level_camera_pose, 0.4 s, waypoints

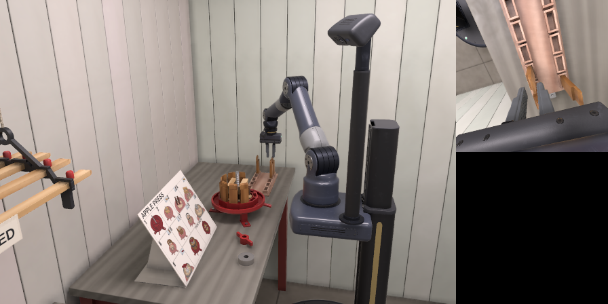R 208 667 1993, 0 100 -1, -96 0 27, 20. Base. Camera 817, -1 31 95, 100 3 0
R552667748500600499404500527020 B500500500

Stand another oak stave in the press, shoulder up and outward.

R552675749499600500404499527020
